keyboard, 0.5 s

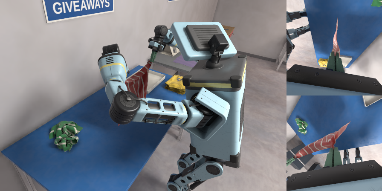R 103 503 1203, -21 91 -37, 65 41 64, 2. L -79 503 886, 20 91 37, -83 -4 55, 2. Base. Camera 1694, 4 56 83, 100 -8 0

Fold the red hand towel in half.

R> d3 w6 x2 L> a3 s6 x2
